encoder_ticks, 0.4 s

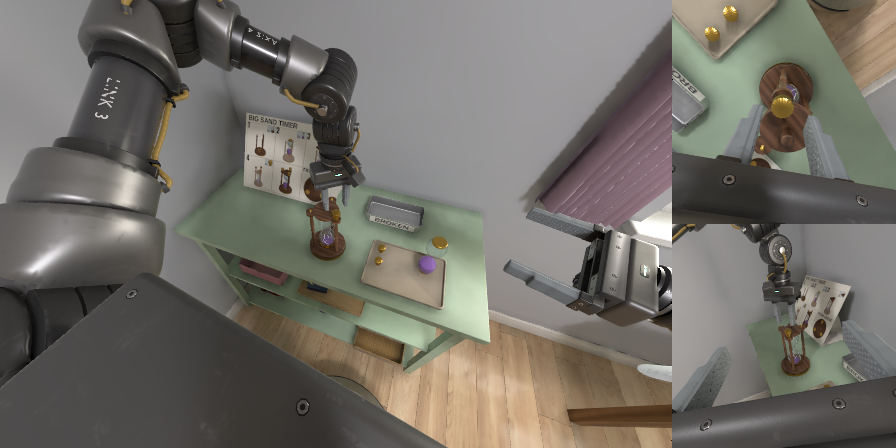R joints 33 45 -7 137 -54 10 -99, 426 -133 1184, 25 97 -7, 97 -24 8, 110. L joints 124 26 -128 110 -60 21 -147, 507 225 1043, 0 0 -100, -70 72 0, 42. Torso joints 757. Camera 119 36 1451, 59 29 -75, 44 -90 0
2418,2562,1973,3612,1438,2164,923,110,3453,2344,595,3295,1368,2289,380,42,757

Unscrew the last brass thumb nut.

2418,2562,1973,3611,1438,2164,922,110,3448,2341,592,3294,1369,2283,368,42,757
